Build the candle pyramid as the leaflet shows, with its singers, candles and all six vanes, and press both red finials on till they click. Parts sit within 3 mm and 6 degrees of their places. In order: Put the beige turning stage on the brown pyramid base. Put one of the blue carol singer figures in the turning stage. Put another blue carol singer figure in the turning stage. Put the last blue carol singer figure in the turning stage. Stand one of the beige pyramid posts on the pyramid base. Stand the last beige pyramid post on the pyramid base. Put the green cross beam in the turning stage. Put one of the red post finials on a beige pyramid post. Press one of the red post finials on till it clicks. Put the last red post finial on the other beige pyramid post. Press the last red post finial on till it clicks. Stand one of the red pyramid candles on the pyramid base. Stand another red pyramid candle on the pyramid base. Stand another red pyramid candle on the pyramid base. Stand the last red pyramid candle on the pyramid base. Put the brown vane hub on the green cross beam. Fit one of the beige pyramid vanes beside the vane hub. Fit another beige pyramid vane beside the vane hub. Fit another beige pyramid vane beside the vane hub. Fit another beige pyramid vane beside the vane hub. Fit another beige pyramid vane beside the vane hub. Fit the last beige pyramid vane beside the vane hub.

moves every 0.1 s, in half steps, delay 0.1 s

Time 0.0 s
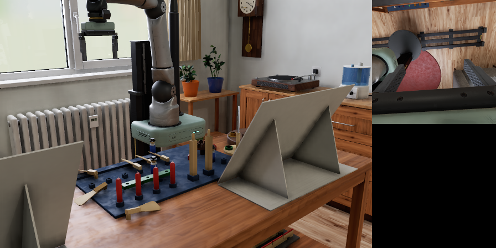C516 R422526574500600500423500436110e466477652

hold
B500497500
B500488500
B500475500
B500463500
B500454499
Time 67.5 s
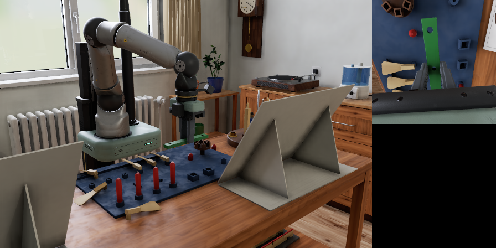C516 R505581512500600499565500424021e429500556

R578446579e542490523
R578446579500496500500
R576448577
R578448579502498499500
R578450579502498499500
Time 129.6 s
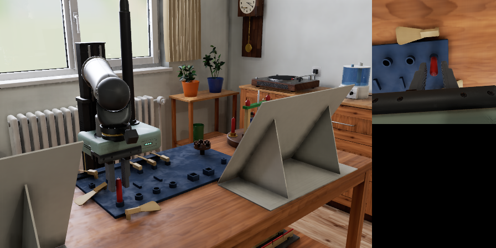C516 R459595447500600500423500436027e429534532

hold
hold
R500500500502500499473
hold
hold
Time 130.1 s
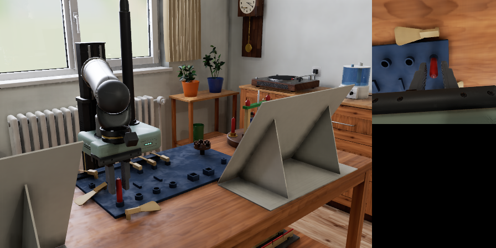C516 R459595447500600501423500436013e429534532

hold
hold
hold
R500488500
R500478500
R503472503
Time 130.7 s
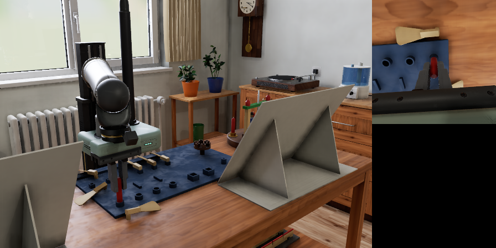C516 R459593447500600500423500436013e429534532

R506474506
R522476522500502500500
R544480540
R567478564
R585476580500502500500e508432542
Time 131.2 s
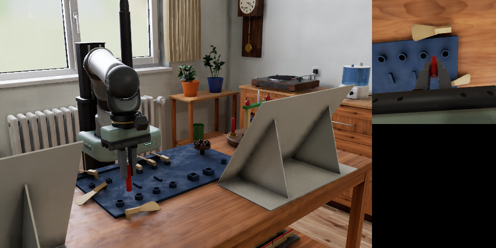C516 R469587455500600500423500436013e431523537

R592472587500504500500e515440542
R592472588
R591472589502502499500
R592472588500504500500
R592472587500504500500
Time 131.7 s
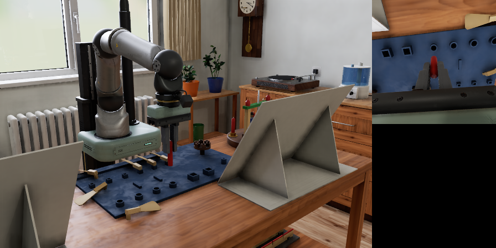C516 R494579480500600500421500439013e438509549

R591470589502504499500
R590470587502504499500e535480532
R590472587500504500500e536486530
R590474587500504500500
R591474589502504499500
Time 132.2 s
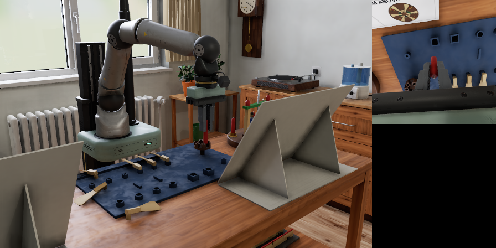C516 R523570507500600500418500443013e448503559

R591476589502504499500
R591480591500504500500
R593484590500504500500
R593488590500504500500
R591494591500504500500e560522526
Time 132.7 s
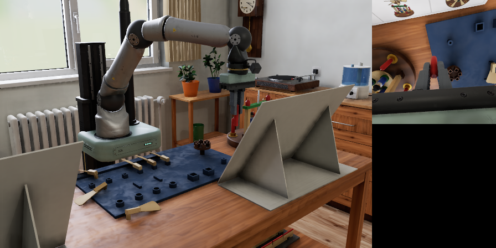C516 R546566530500600500416500446013e464505568

R591498591
R591506589502504499500
R591514591
R591526589499502498500
R588534588499504498500
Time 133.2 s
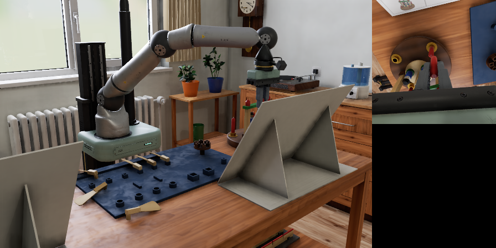C516 R571568555500600501414500448013e484516578

R587544584500504500500
R580552576
R561552559
R539542539499502498500
R520534521
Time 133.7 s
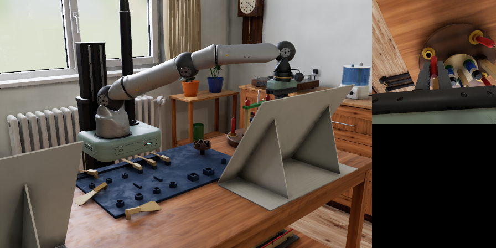C516 R590582574500600501413500451013e502536591

R507528508
R502516499
hold
hold
hold
R500502500
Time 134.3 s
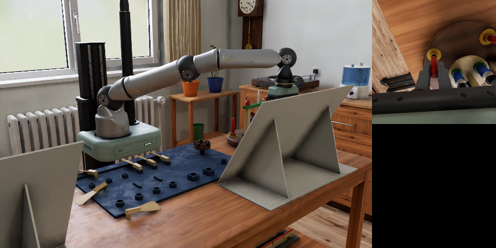C516 R591585574500600501413500451013e502536591

R500506500
R500508500
R500508500
R500506500
R500506500
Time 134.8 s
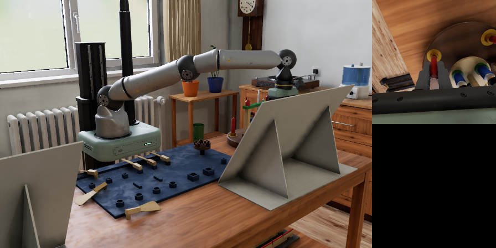C516 R591587574500600501413500451013e502536590

R500506500
R500508500
R500510500
R500510500
R500508500
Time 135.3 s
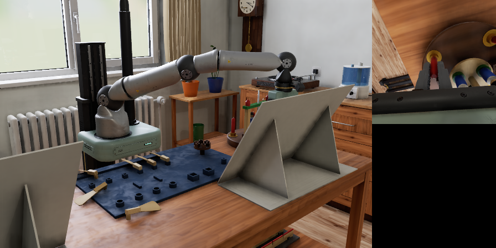C516 R591590574500600501413500451013e502536590

R500508500
R500506500
R500504500
hold
hold
R500502500500500500511
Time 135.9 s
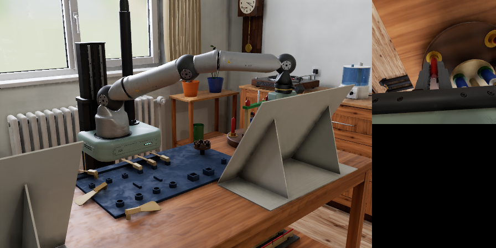C516 R591591574500600501413501451013e502536589

hold
hold
hold
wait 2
R500486500
R500474500
